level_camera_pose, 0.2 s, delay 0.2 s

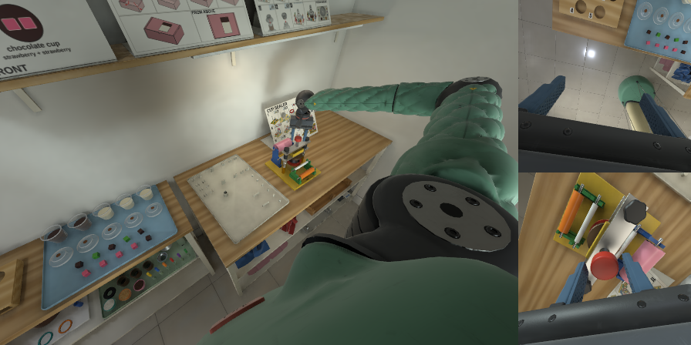R 212 590 799, 0 100 -1, -99 0 14, 51. L -848 236 -19, 0 100 0, 79 0 61, 110. Base. Head -38 47. Camera 830, 0 73 68, 100 0 0
R553647450500600499401500514051 L288559245500600500579500561110 B500500500 E500500

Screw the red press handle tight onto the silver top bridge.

R553647450500600499426499433051 E501500
